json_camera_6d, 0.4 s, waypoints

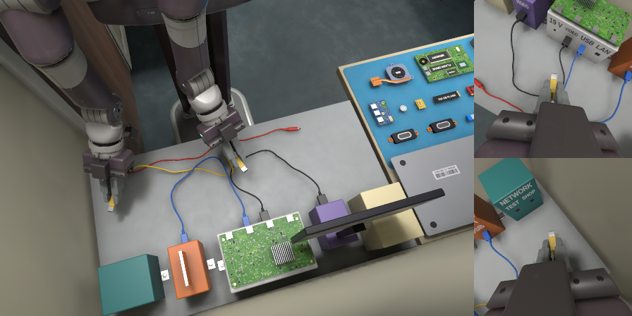R -294 90 739, -10 86 51, -98 -16 7, 13. L 0 2 766, 39 75 53, -81 56 -19, 13. Base. Camera 813, -1 -35 -94
{"right": {"position": [-0.294, 0.090, 0.739], "rotation": [-0.140, 0.491, -0.860, -0.985, -0.160, 0.069], "gripper": 0.013}, "left": {"position": [0.000, 0.002, 0.766], "rotation": [0.442, 0.355, -0.824, -0.807, 0.558, -0.193], "gripper": 0.013}, "base": [0.000, 0.000, 0.000]}

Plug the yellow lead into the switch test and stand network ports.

{"right": {"position": [-0.281, 0.172, 0.719], "rotation": [0.141, 0.489, -0.861, -0.981, 0.185, -0.056], "gripper": 0.000}, "left": {"position": [-0.005, 0.094, 0.742], "rotation": [0.250, 0.445, -0.860, -0.941, 0.320, -0.108], "gripper": 0.000}, "base": [0.000, 0.000, 0.000]}
